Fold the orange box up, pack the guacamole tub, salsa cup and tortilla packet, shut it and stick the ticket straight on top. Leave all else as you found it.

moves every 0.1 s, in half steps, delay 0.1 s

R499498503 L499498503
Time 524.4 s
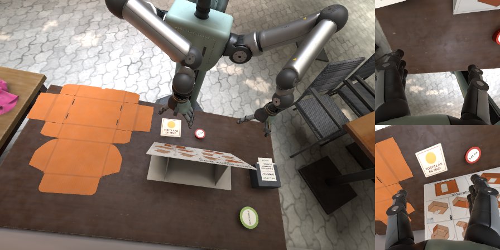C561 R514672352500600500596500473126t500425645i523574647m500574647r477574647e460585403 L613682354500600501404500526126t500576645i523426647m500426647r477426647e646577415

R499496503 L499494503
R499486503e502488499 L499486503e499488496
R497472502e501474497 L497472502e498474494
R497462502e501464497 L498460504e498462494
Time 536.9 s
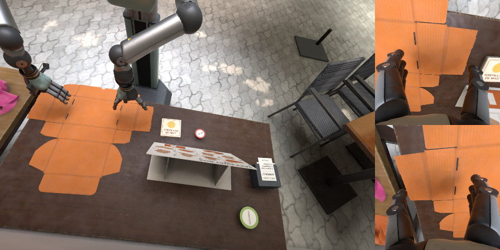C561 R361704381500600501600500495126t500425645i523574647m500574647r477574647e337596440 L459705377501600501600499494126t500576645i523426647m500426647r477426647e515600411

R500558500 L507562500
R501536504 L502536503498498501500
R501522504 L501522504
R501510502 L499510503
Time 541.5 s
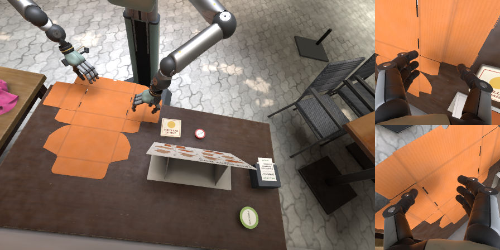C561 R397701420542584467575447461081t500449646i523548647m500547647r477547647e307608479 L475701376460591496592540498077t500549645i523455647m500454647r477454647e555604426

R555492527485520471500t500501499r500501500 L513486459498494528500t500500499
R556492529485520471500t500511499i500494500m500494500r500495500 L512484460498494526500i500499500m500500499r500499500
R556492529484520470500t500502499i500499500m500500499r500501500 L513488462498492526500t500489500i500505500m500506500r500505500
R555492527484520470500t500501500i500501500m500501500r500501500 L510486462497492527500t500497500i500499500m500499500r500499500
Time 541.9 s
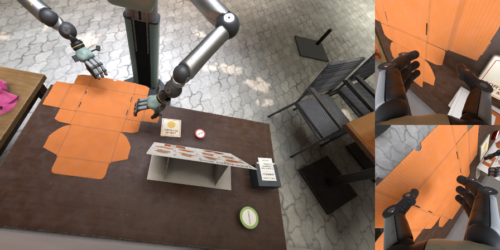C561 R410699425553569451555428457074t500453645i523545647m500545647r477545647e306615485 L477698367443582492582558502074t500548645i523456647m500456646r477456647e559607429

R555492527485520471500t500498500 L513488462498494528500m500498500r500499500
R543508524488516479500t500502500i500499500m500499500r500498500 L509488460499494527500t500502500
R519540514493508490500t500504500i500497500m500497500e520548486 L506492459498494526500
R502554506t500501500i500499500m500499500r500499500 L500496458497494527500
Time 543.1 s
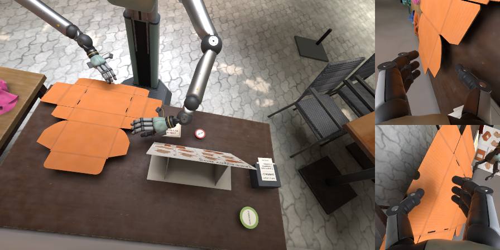C561 R417716430556557440538418458054t500465645i523536647m500536647r477536647e313634484 L471704343409535479534594508075t500547645i523454647m500454646r477455647e545635429

Rt500510498i500494499m500494499r500494499
Rt500516497i500491499m500491499r500491499
Rt500497501i500499500m500499500r500499500 L501496502
Rt500490502
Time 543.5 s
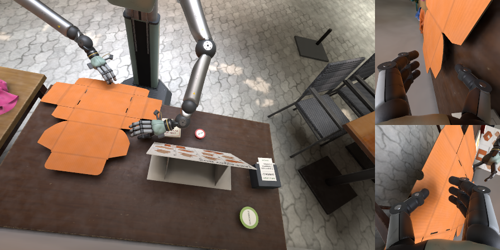C561 R417717431556557440538418458036t500476642i523530646m500530646r477530646e313635484 L470705343408531477530595508075t500547645i523454647m500454646r477455647e543638429

Rt500485503
Rt500487502
Rt500489501i500501500
hold
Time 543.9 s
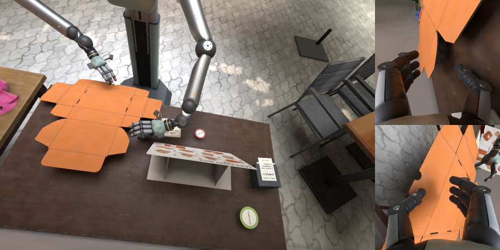C561 R417717431556557440538418458051t500464645i523533646m500533646r477533647e313635484 L470705342408531477530595508075t500547645i523454647m500454646r477455647e543638429

hold
hold
R500508500t500497500
R500514500t500498500
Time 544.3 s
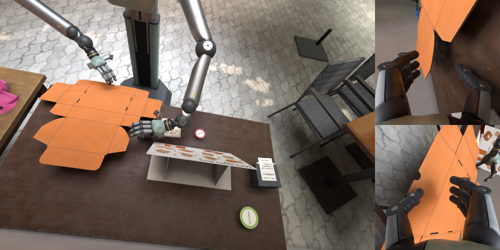C561 R417718431556557440538418458054t500461645i523533646m500533646r477533647e313635484 L470705342408531477530595508075t500547645i523454647m500454646r477455647e543638429

Rt500499500
R501502502t500500501
Rt500501500
hold
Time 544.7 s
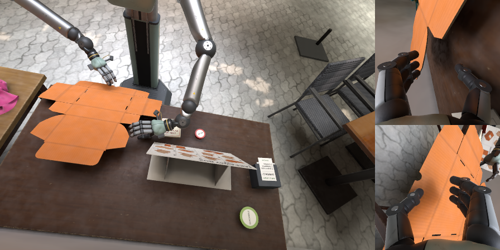C561 R417719431556557440539418458054t500462645i523533646m500533646r477533647e314636484 L470705342408531477530595508075t500547645i523454647m500454646r477455647e543638429

Rt500501500
Rt500502500
Ri500498500m500499500r500498500 L494498502
R498500501t500505500m500497500 L463498499
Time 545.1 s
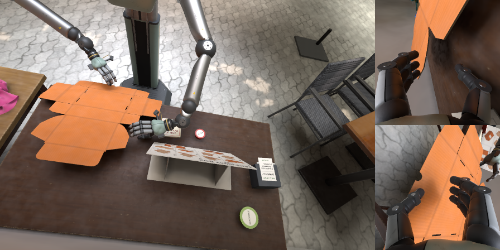C561 R417719431556557440539418458052t500464645i523533646m500533646r477533647e314636484 L469705342408531477530595508075t500547645i523454647m500454646r477455647e543638429

R497504502t500505499i500497500r500497500 L431498494
R498506504t500513497i500493499m500493499r500493499 L421498494
R498504504t500521494i500488498m500488498r500488498 L429498496500500500500
R499502503t500523493i500486497m500486497r500486497 L450498498
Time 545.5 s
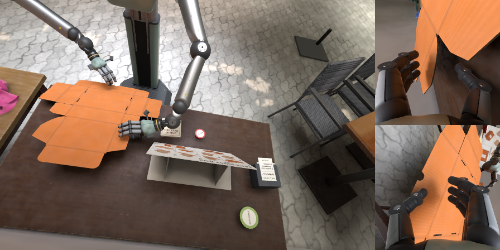C561 R417720431556557440538418458031t500477642i523526646m500526646r477526646e314636484 L454705341408531477530595508075t500547645i523454647m500454646r477455647e535640426

Rt500494503i500502501m500502501r500502501 L470498499t500498500i500502500m500502500r500502500
R501492502t500483506 L488500501i500501500r500501500
R501484502t500478506e497490495 L497502502t500492500i500504500m500504500r500504500
R501480502t500483504e497488495 L502504503t500484498i500508499m500509500r500508499
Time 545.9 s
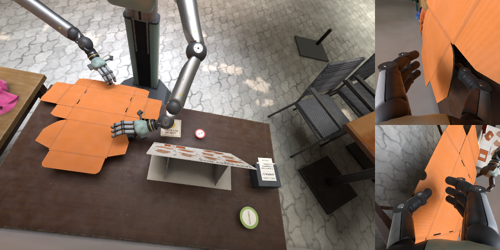C561 R417718431556557440538418458035t500474645i523526646m500526646r477526646e313635484 L450706340408531477530595508071t500544645i523456647m500456646r477456647e532640426

R501476502t500487502e494486499 L502504503t500499500i500501500m500501500r500501500
R499462503 L502504503t500501500i500502500m500502500r500502500
R501446497 L502504503t500501500i500504500m500504500r500504500
R510436479500504500500t500499500 L502504503t500500501i500505500r500505500
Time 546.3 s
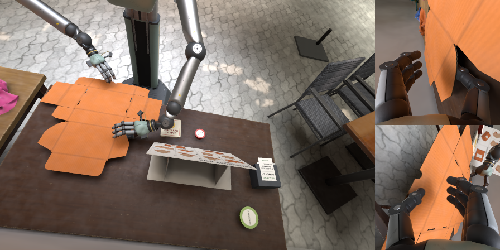C561 R417710431556557440538418458047t500462646i523527647m500527646r477527647e311631486 L450707341408531477530595508062t500540645i523460646m500461646r477461646e531641426

R518438459503510501500t500506499 L502502503t500500501i500505500m500505500r500505500
R525460437504512502500t500508499 Lt500494499i500502500m500501500r500502500
R529484419505512504500t500507499e530500428 L503500501t500485497i500505499m500505499r500505499
R530496414502512503500e539502419 Lt500477495i500509499m500509499r500509499
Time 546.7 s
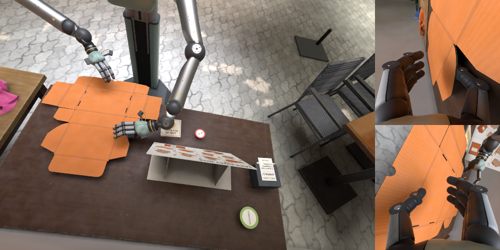C561 R421702418550559437536419453041t500468646i523527647m500527646r477527647e314629476 L450708341408531477530595508052t500535644i523465646m500465646r477466646e531641426

R528502417502512503500 Lt500501500i500500501m500501500r500500501
R522520426504510502500 Lt500508502i500497501m500497501r500497501
R514538442504510502500 Lt500513503
R507540468502506503500 Lt500509501
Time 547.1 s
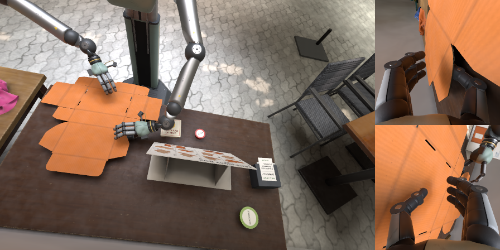C561 R426706401544562434533421448040t500470645i523527647m500527646r477527647e323632464 L451708340408531477530595508051t500535645i523466647m500466647r477467647e531641426

R503536493 Lt500506501
R499530503e513512494 Lt500503500
R498524504t500499500
R499518503 Lt500498500
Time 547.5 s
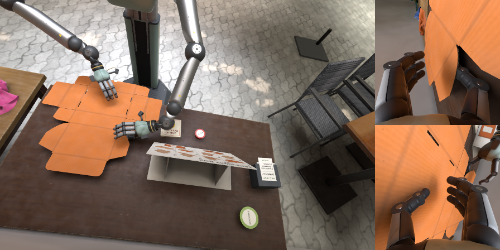C561 R426712400543562434534422448033t500477643i523527647m500527646r477527647e325634462 L451708341408531477530595507058t500542646i523466647m500466647r477466647e531641426

Rt500492502 Lt500497500
Rt500489503 Lt500495499
Rt500487503 Lt500495499
Rt500485504 Lt500494499
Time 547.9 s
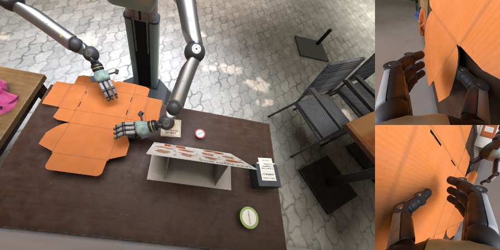C561 R426713400543563435534422447031t500479642i523527647m500527646r477527647e325635462 L451708341408531477530595507056t500540645i523466647m500466647r477466647e530641426

R502512499t500484504
R500516500t500483504 Lt500495500
R500518500t500481504 Lt500495500
Rt500479504 Lt500495500
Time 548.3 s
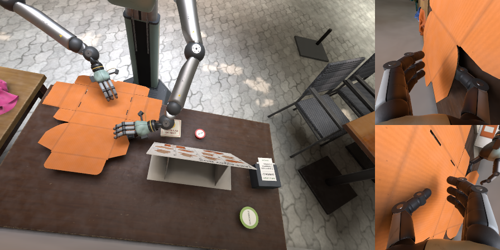C561 R426713400543562434534422447031t500478643i523527647m500527646r477527647e325635462 L451708341408531477530595507054t500537645i523466647m500466647r477466647e530641426

Rt500477504
Rt500476504 Lt500495499
Rt500474504
Rt500473504
Rt500472504
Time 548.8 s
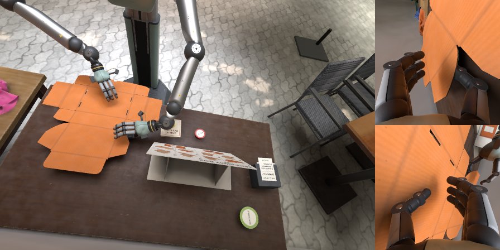C561 R426713400543562434534422447033t500477643i523527647m500527646r477527647e325635462 L451708341408531477530595508053t500536645i523466647m500466647r477466647e530641426

R501520502t500471504
Rt500470504
Rt500470503
R499520503t500470503
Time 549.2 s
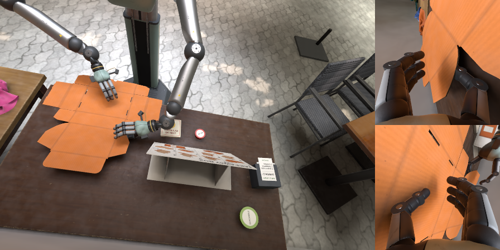C561 R426712399543562434533422447035t500475644i523527647m500527646r477527647e325635462 L451708341408531477530595508053t500536645i523466647m500466647r477466647e530641426

Rt500470503 L489496505496500501500
Rt500470502 L472492512488500501500t500497500
Rt500470502 L462482526472500505500
Rt500470502 L464468539452500511500
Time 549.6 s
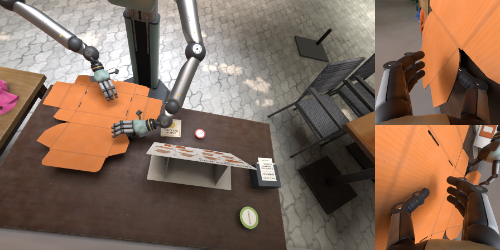C561 R426712399543562434534422447036t500474644i523527647m500527646r477527647e325634462 L446706343407527474528596497053t500536645i523466647m500466647r477466647e533643428

Rt500470502 L476460550438504516500e537526535
L491458555429508517500
Rt500469502 L501462558431510516500t500496500
L505464560434510514500
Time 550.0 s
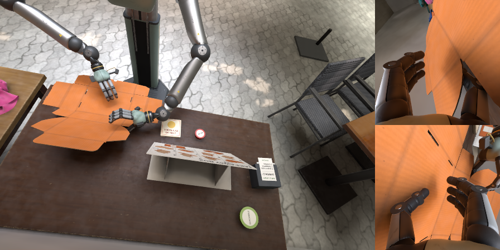C561 R426712399543562434534422447036t500473644i523527647m500527646r477527647e325634462 L444697354404502472517585451053t500536645i523465647m500466647r477466647e540648435

L507468563435512511500
L507474566436512510500
Rt500470501 L508482565440514505500
L508488568445516494500
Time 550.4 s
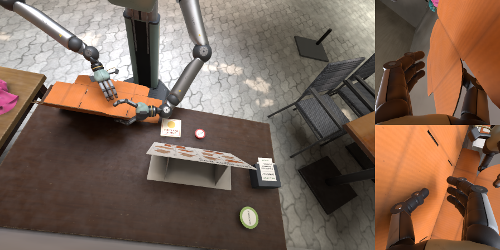C561 R426712399543562434533422448037t500473644i523527647m500527646r477527647e325634462 L446691368402486484506553416053t500536645i523465647m500466647r477466647e543651438

R498524504500500500500 L507492566449514486500
L508498568450512484500
L508506568450512481500e532444483
L508514565455510477500e531438481
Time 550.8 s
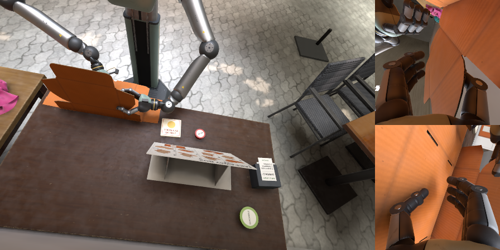C561 R426712399543562434533422447038t500472644i523527647m500527646r477527647e325634462 L447691383400494498501517402053t500536645i523465647m500466647r477466647e551640436

L508518560461508478500e529440485
L507522553469506480500t500497499
L508520543478506481500
L508518536486506483500
